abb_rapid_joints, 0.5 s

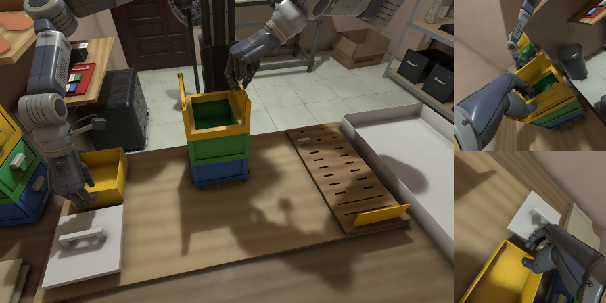R joints 66 75 -106 61 85 -48 -3, 512 -461 90, -29 -1 -96, 96 1 -29, 22, tips 15 29 125, 24 65 125, 6 66 126, -10 41 66, -22 39 60. L joints 33 75 -80 99 97 -61 -29, 421 -29 301, 0 -15 -99, -3 99 -15, 5, tips 15 -37 124, 25 -57 126, 6 -57 126, -10 -43 56, -22 -42 51. Torso joints 704. Base. Camera 980 -164 627, -70 12 -70, 19 98 -2
T_ROB_R: MoveAbsJ [66.4,74.8,-106.5,60.9,85.0,-48.0,-3.3], vmax, fine, tool0;
T_ROB_R: g_MoveTo 22.0;
T_ROB_R: Set_thumb [15.2,28.5,124.7];
T_ROB_R: Set_index [23.5,65.5,125.3];
T_ROB_R: Set_middle [6.3,65.7,125.5];
T_ROB_R: Set_ring [-9.7,40.6,66.1];
T_ROB_R: Set_little [-21.7,39.4,60.0];
T_ROB_L: MoveAbsJ [33.2,75.2,-80.0,98.6,97.3,-60.8,-29.1], vmax, fine, tool0;
T_ROB_L: g_MoveTo 5.1;
T_ROB_L: Set_thumb [15.2,-36.8,124.2];
T_ROB_L: Set_index [25.1,-56.5,125.6];
T_ROB_L: Set_middle [6.1,-57.2,125.7];
T_ROB_L: Set_ring [-10.3,-43.1,55.8];
T_ROB_L: Set_little [-22.0,-41.9,51.0];
Set_torso [704.0];
Set_base [0.0,0.0,0.0];

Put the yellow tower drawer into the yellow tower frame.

T_ROB_R: MoveAbsJ [65.5,72.4,-106.6,58.3,84.2,-46.4,-4.5], vmax, fine, tool0;
T_ROB_R: g_MoveTo 22.2;
T_ROB_R: Set_thumb [15.3,28.2,124.8];
T_ROB_R: Set_index [23.2,65.4,125.2];
T_ROB_R: Set_middle [6.2,65.8,125.6];
T_ROB_R: Set_ring [-9.7,40.6,66.2];
T_ROB_R: Set_little [-21.5,39.4,60.1];
T_ROB_L: MoveAbsJ [33.2,81.4,-74.9,98.3,101.6,-64.0,-24.9], vmax, fine, tool0;
T_ROB_L: g_MoveTo 16.4;
T_ROB_L: Set_thumb [14.6,-31.0,124.5];
T_ROB_L: Set_index [24.5,-61.9,125.5];
T_ROB_L: Set_middle [5.9,-62.2,125.6];
T_ROB_L: Set_ring [-10.3,-41.3,61.2];
T_ROB_L: Set_little [-21.4,-40.1,55.7];
Set_base [0.0,0.1,0.0];
